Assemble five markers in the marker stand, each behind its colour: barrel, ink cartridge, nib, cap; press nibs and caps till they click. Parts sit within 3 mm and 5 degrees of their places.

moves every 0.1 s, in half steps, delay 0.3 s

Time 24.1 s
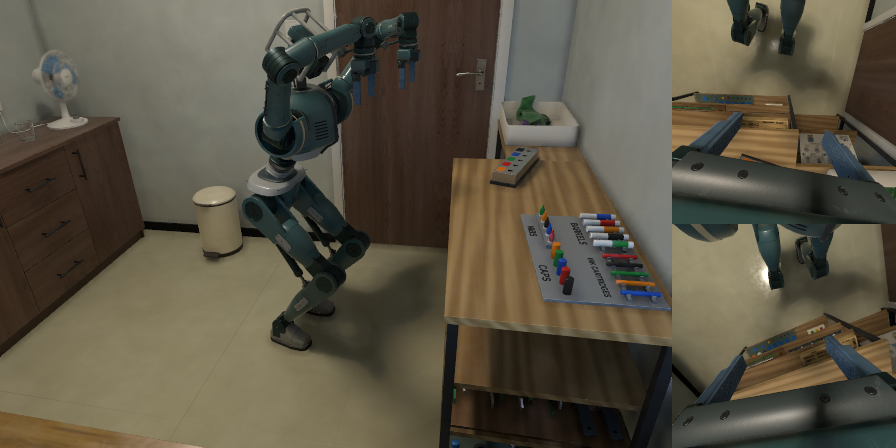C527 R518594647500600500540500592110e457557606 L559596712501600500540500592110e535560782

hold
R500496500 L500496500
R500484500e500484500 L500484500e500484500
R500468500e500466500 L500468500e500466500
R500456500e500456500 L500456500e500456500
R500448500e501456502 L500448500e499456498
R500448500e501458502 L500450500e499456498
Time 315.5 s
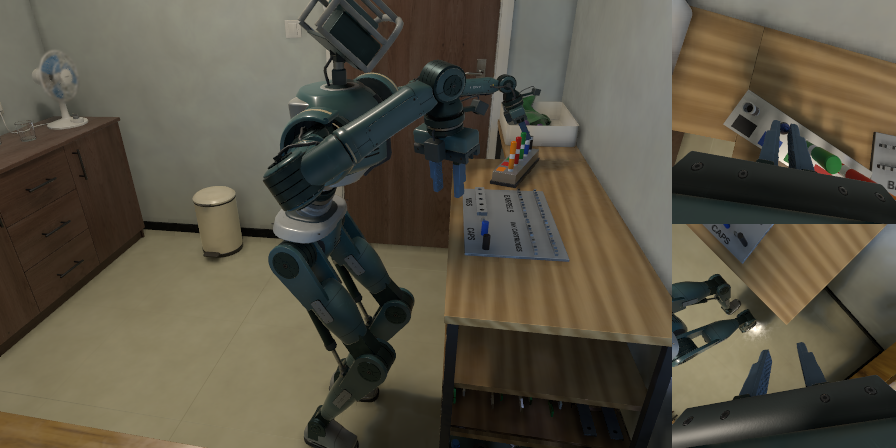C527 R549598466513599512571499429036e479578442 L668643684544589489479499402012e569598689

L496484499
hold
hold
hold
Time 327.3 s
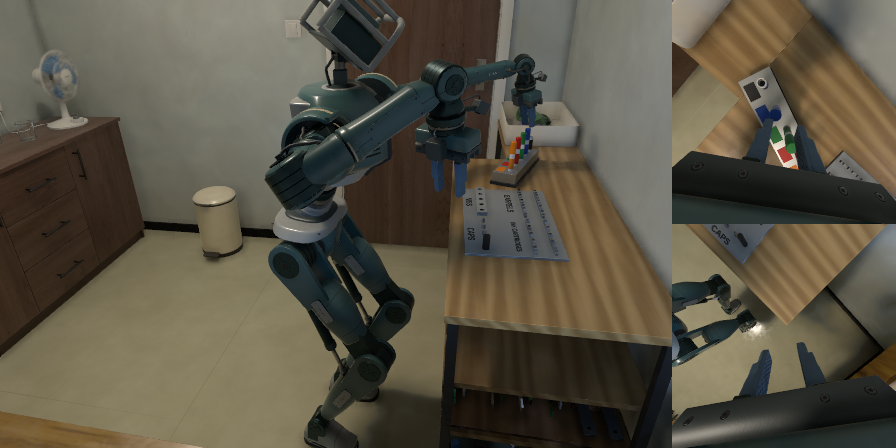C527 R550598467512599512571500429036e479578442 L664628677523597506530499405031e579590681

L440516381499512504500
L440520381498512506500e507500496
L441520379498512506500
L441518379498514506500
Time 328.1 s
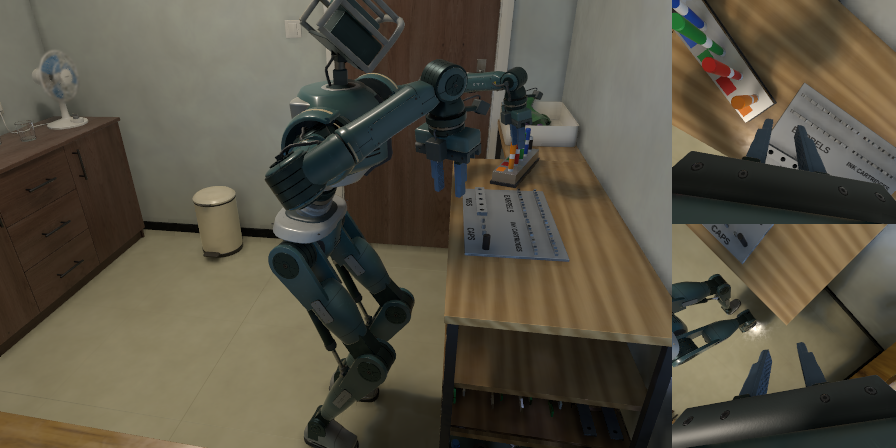C527 R550598467512599512571500429036e479578442 L637633624519598502513500401031e579592680

L442516384499514504500e543506440
L442518384499512504500e545506428
L442516382499512504500e546504420
L442516384498512506500e542508412
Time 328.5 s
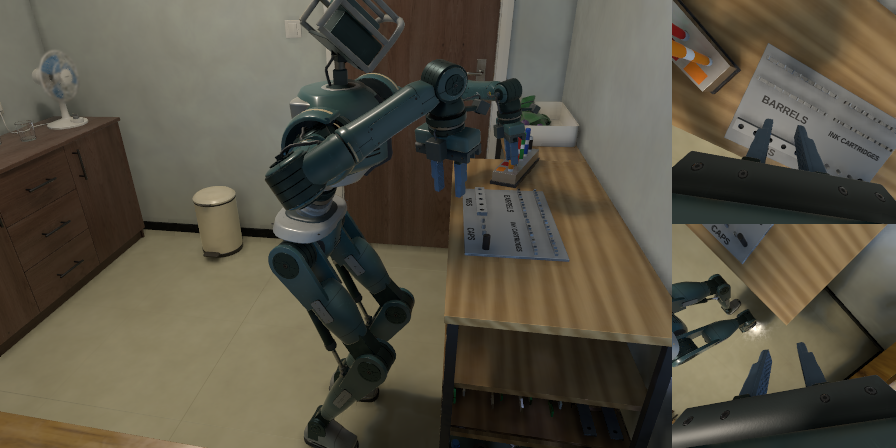C527 R550598467512599512571499429036e479578442 L624636599517599500504500400031e588594669

L442514384499512504500
L442516384499514504500
L442518384501514504500
L443516384501512504500
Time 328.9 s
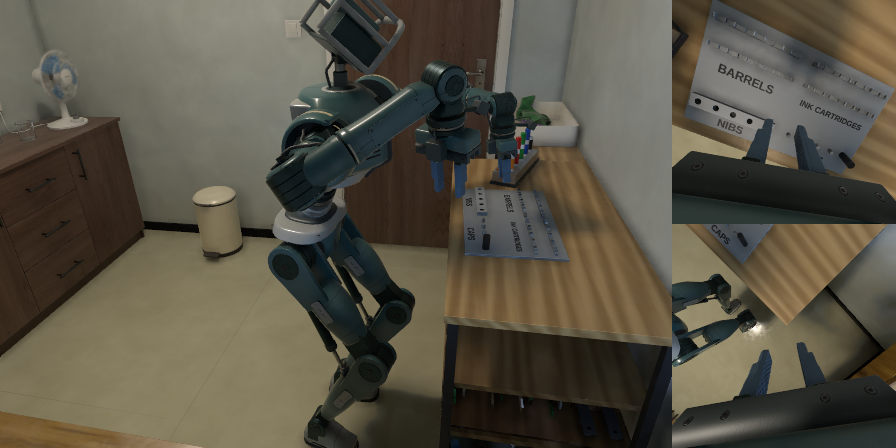C527 R550598467512599512571499429036e479578442 L611639574514599499495499400031e597596649

L443518384499512504500
L446528391499512504500
L452540404499510502500
L469554438499506502500
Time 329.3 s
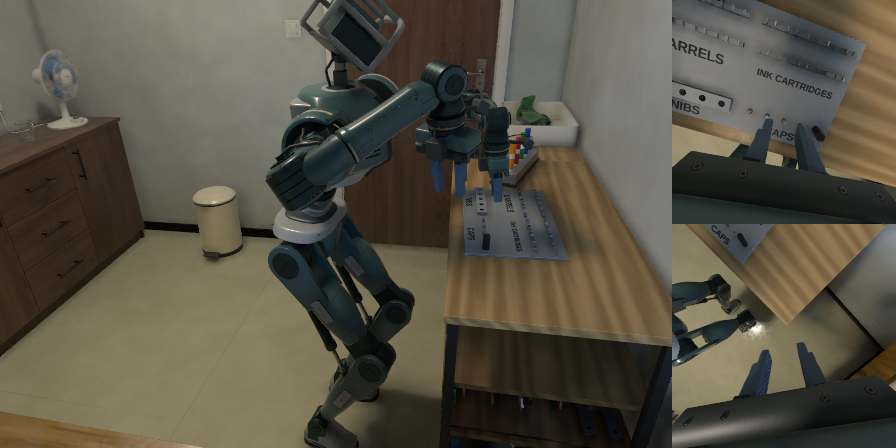C527 R550598467512599512571499429036e479579442 L600643552511599499486500401031e601598631

L484558470498504501500
L496538493
L501514498
hold
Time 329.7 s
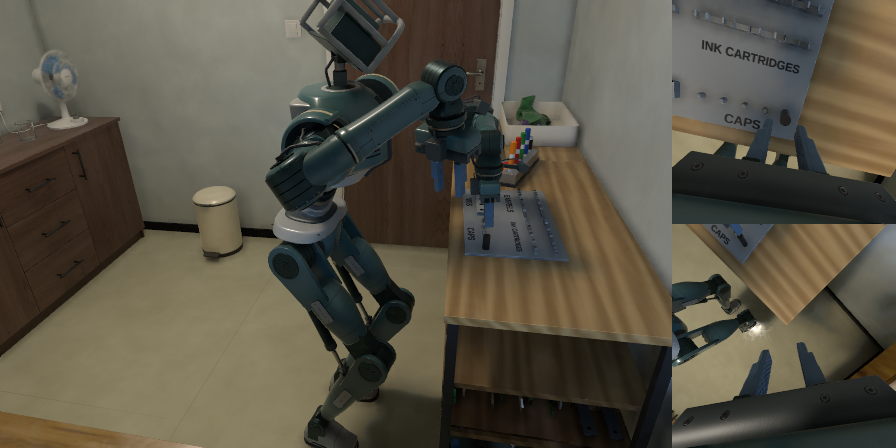C527 R550598467512599512571500429036e479579442 L591652535509600498480500402031e599602611

hold
L501518502
L501536502
L499540502
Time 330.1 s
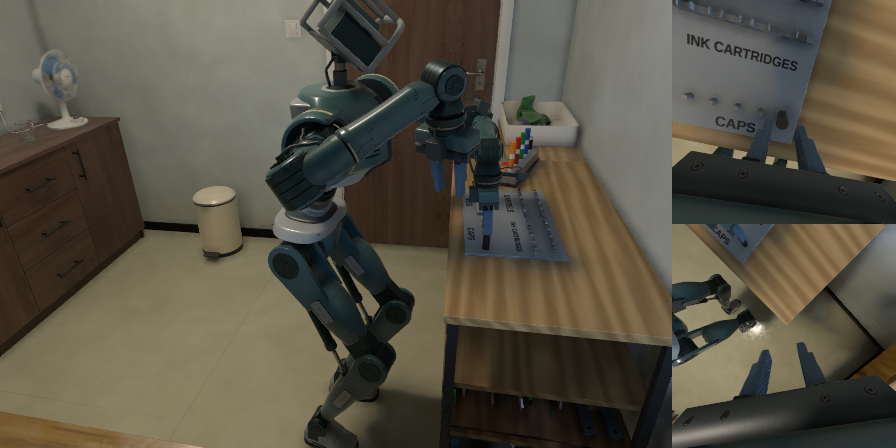C527 R550598467512599512571500429036e479579442 L591656534509600497480499402031e598605610

L500534500
L500522500
hold
hold
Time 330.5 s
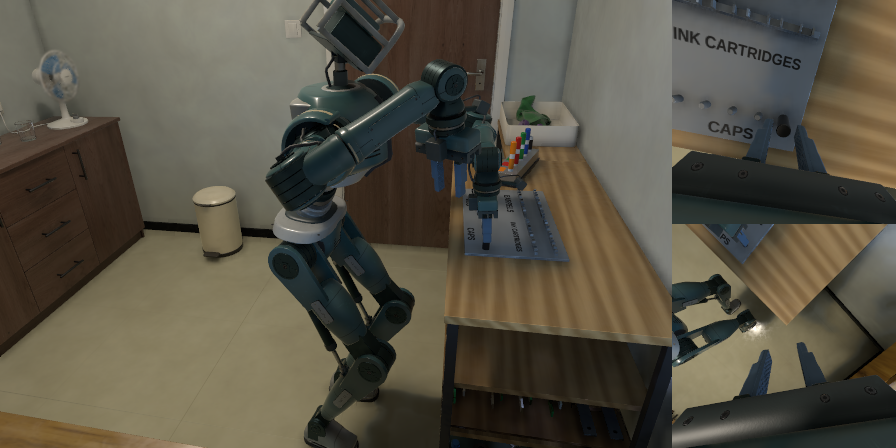C527 R550598467512599512571500429036e479579442 L591663534509600497480499402031e597609611

L500498500500500500469
hold
L500500500
hold
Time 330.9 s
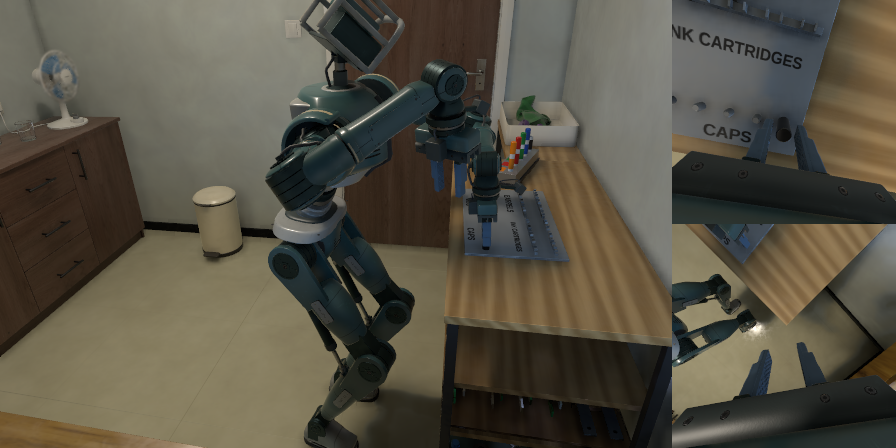C527 R550598467512599512571500429036e479579442 L591664534509600497480499402031e597609611

hold
hold
L500470500
L501438504
L507426525
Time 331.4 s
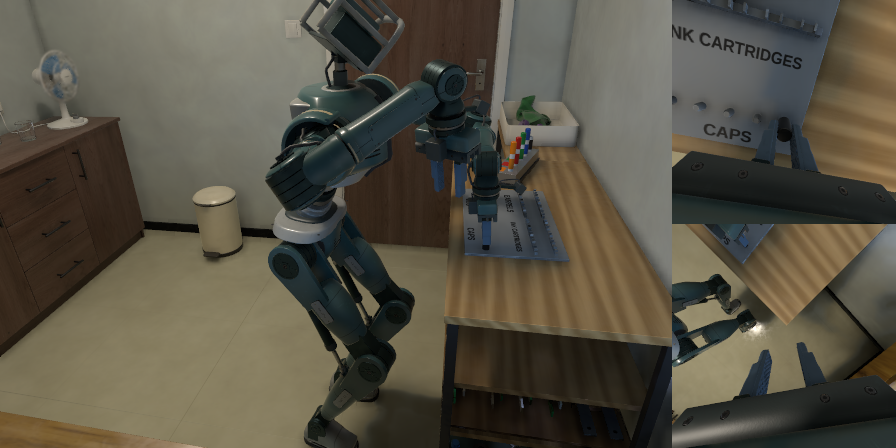C527 R550598467512599512571500429036e479579442 L591664534509600497480499402018e597609611

L513434554500498500500
L519460587
L525488610500496500500
L526502621502496501500
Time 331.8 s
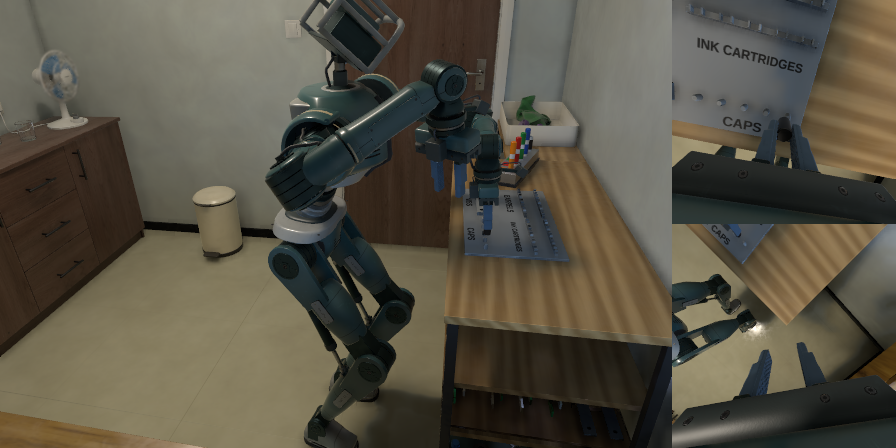C527 R550598467512599512571500429036e479579442 L592650540509600497480498402018e600602617

L526504621502496501500
L526502621502496501500
L528502621502496501500
L528504621502496501500e453484619
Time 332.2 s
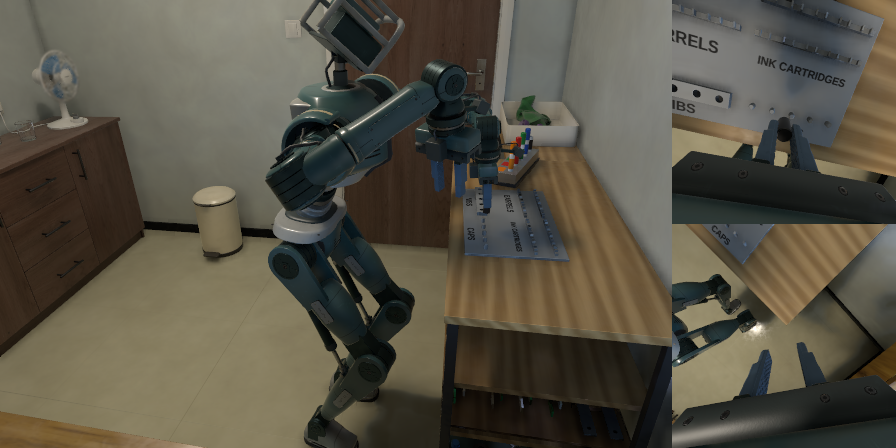C527 R550598467512599512571500429036e479579442 L597649562509600497483498402018e600602635

L526504619500496500500
L526502619500496500500
L526502621502496501500
L528500621502496501500
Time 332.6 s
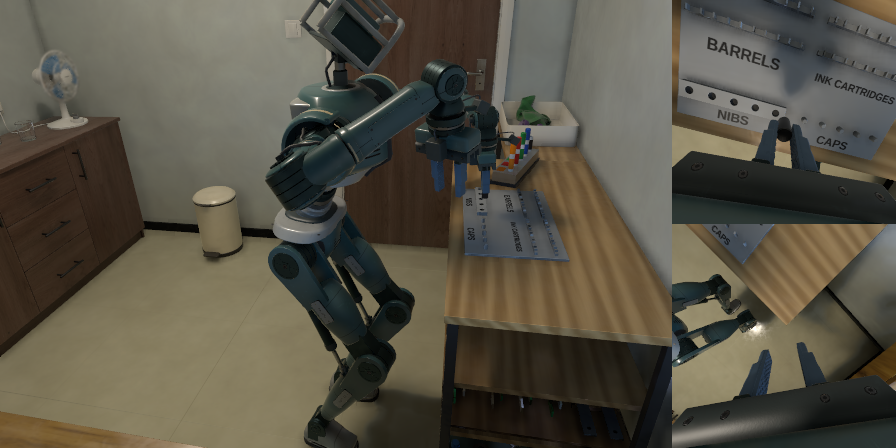C527 R550598467512599512571500429036e479578442 L603649588510600497485499401018e592600661

L528502621
L526502621500496500500
L526502621500496500500
L528502621500496500500
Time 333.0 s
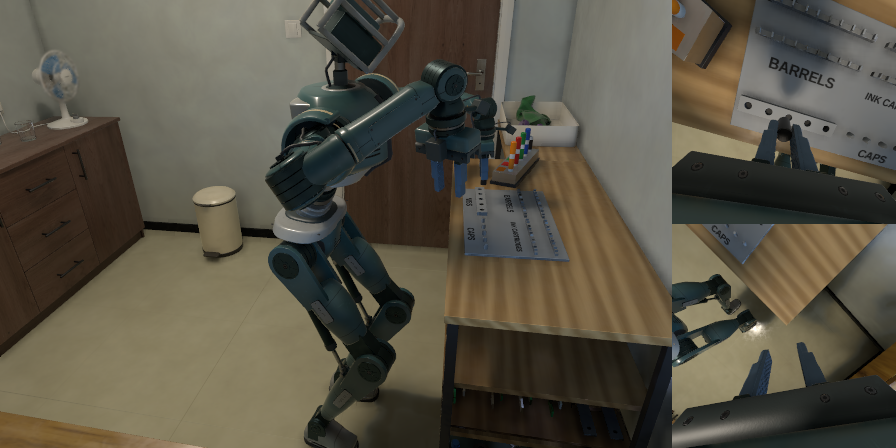C527 R550598467512599512571500429036e479578442 L610650617509600498488499401018e572596686

L528502620500496500500
L526502619502496499500
L526506615502496499500
L521528594
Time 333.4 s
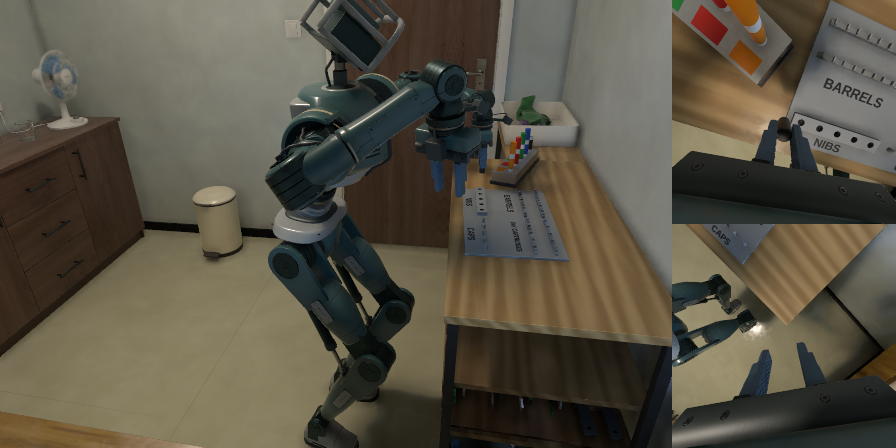C527 R550598467512599512571500429036e479578442 L615650640509600497491498400018e560593695

L515550567500498500500
L508558536
L502552513
L499532502
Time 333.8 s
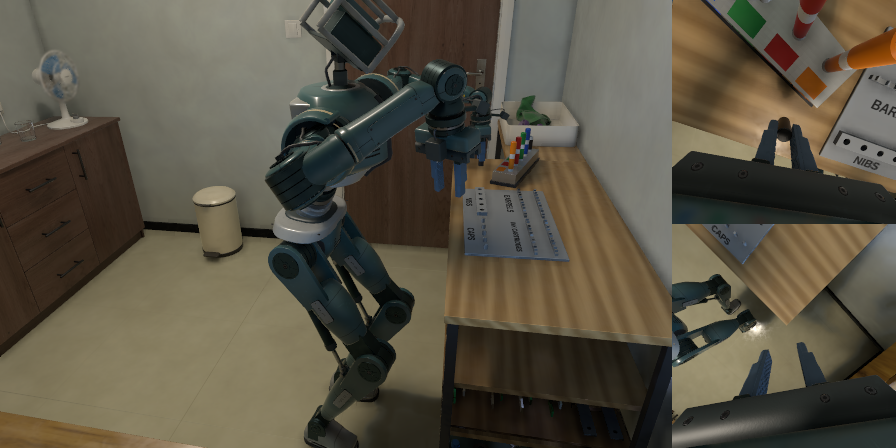C527 R550598467512599512571500429036e479578442 L620655662510600498493499400018e550590699

hold
hold
hold
hold
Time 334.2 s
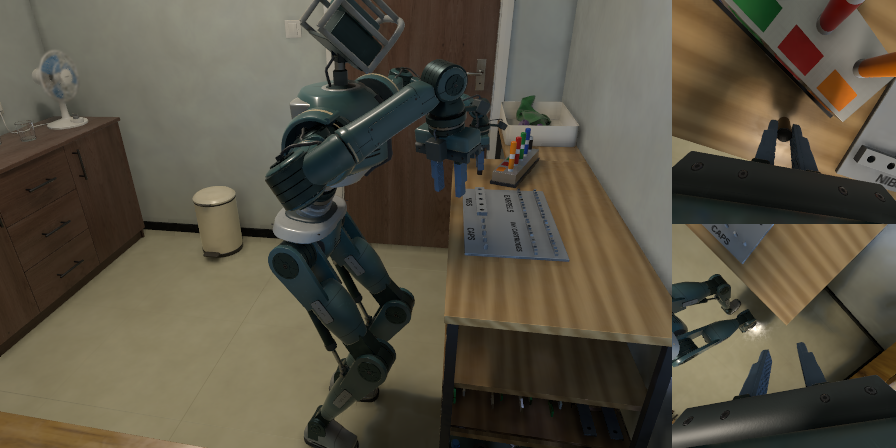C527 R550598467512599512571500429036e479578442 L621664665510600498494499400018e550590699

hold
L501500498
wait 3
L500506500
L500512500
L500514500
L500512500
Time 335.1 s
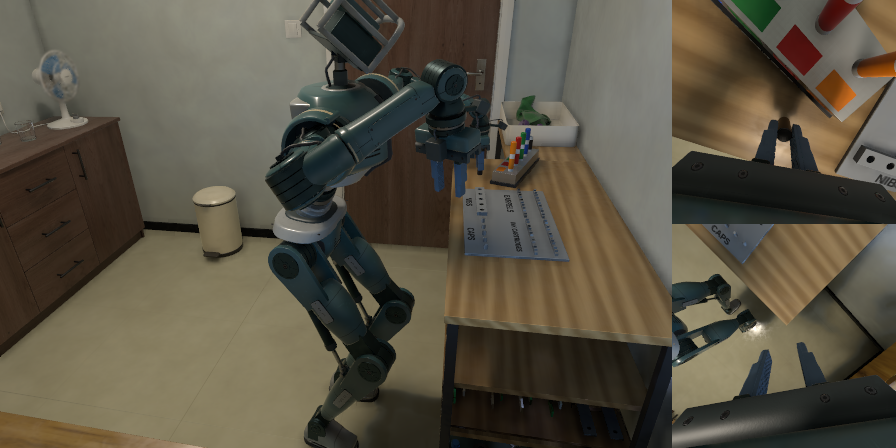C527 R550598467512599512571500429036e479578442 L621663665510599498494499400018e550590699

L500508500
L500504500500500500518
hold
hold
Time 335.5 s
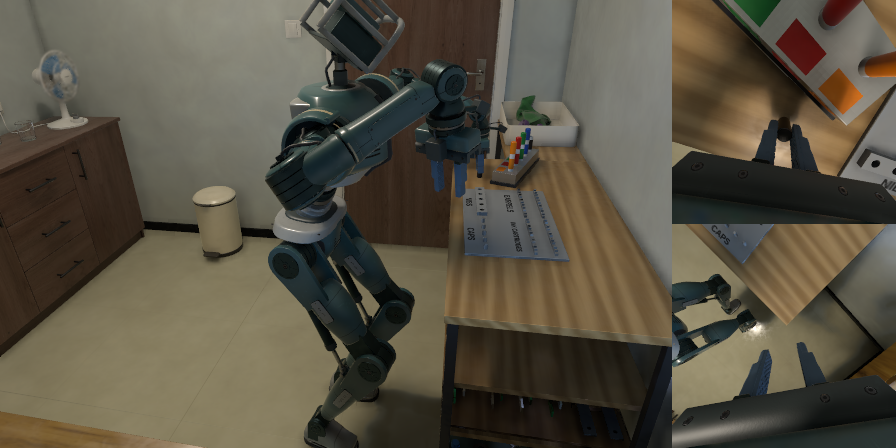C527 R550598467512599512571500429036e479578442 L621666665510600498494499400018e551591699

hold
hold
hold
L500468500
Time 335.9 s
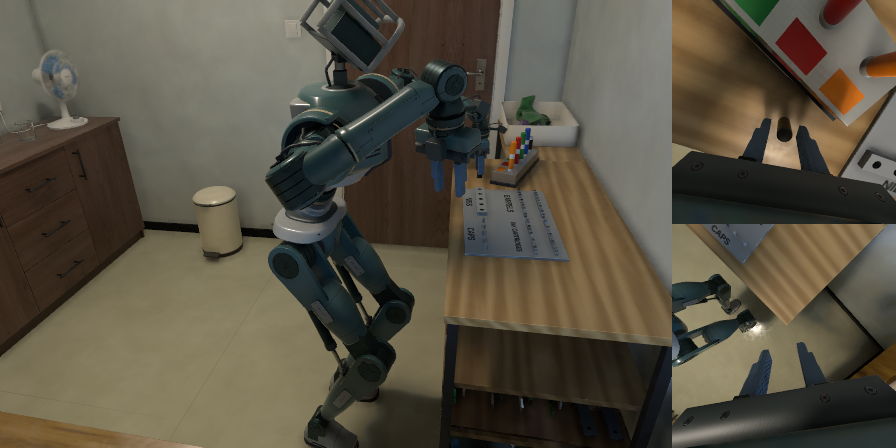C527 R550598467512599512571500429036e479578442 L621667665510600498494499400036e551591699

L499434498
L488412484
L474404469500498500500
L459398456500496500500
L449398447500496500500
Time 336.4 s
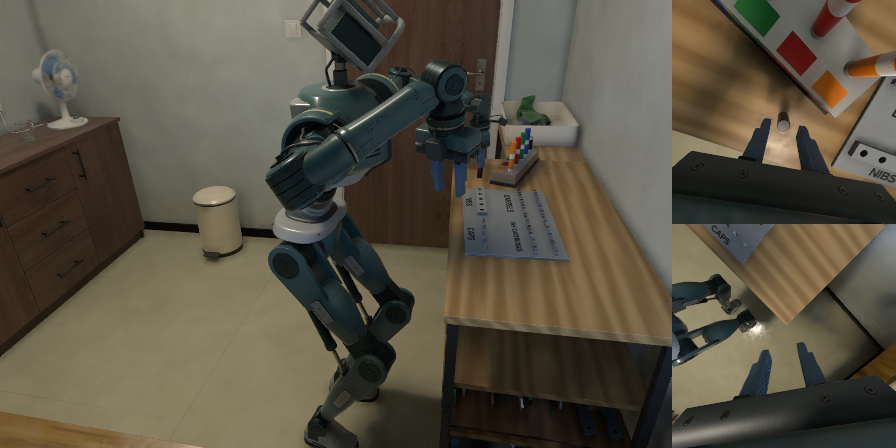C527 R550598467512599512571500429036e479578442 L620655663510599498494499400036e549589700

L444400443499496502500
L445400441499496502500
L445400441499496502500
L446402444499496502500
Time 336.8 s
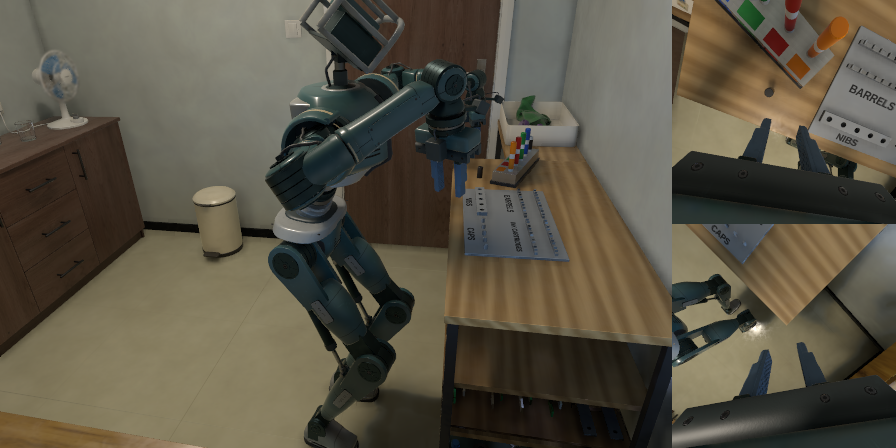C527 R550598467512599512571500429036e479578442 L611635655511599499496499400036e546588701

L454416452
L466436462499498502500
L482464478
hold
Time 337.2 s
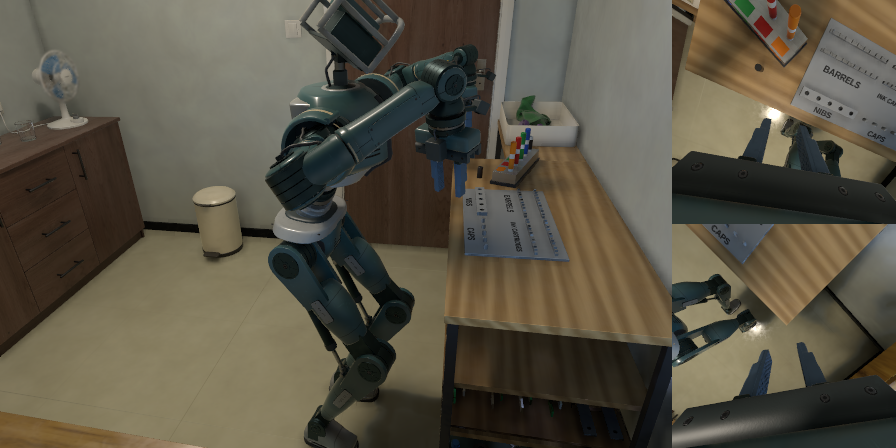C527 R550598467512599512571500429036e479578442 L598612642510599499499499400036e552588698

hold
hold
hold
hold
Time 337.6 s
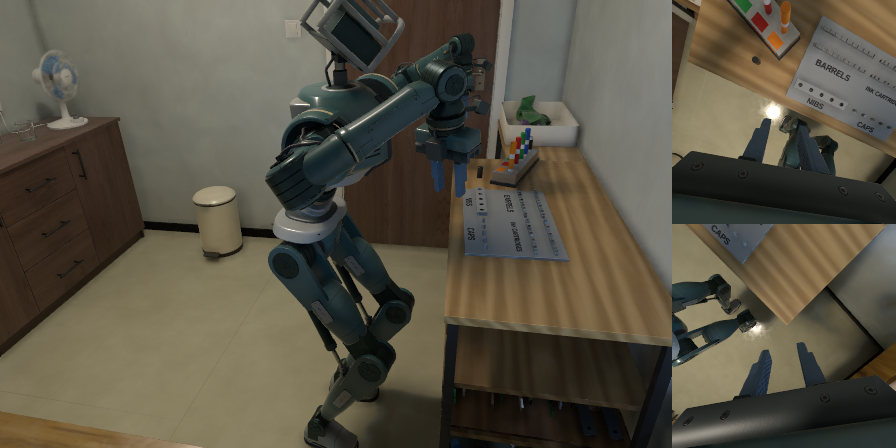C527 R550598467512599512571500429036e479578442 L596608639510600499500499400036e556588697

B500502501
B499506503
B499512505
B498519508
B498524511
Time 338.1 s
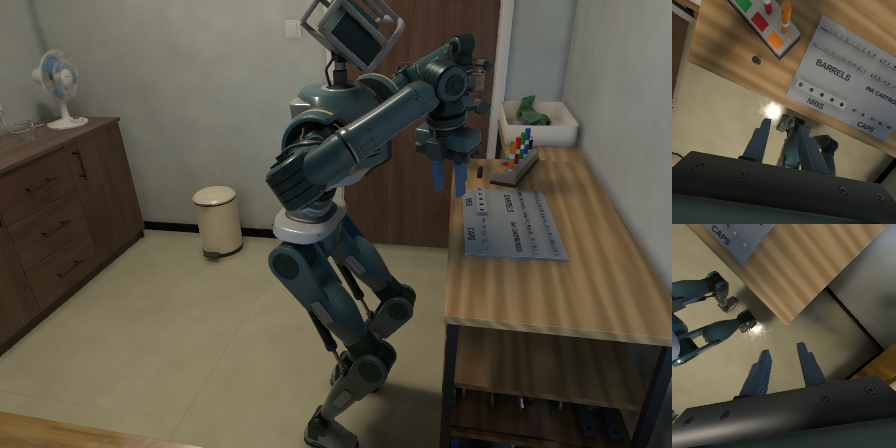C527 R551598468512599512571500430036e480578443 L596608641510600499500499400036e555588698

B497529513
B497532514
B497534515
B497534516
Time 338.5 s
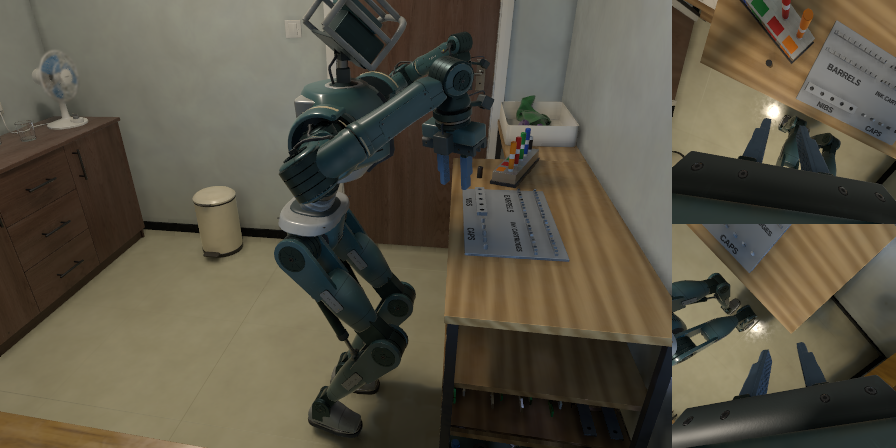C527 R555598477512599512573500431036e484578449 L596608651510600499502499400036e555588706

B497534516
B497533515
B497530513
B497526511
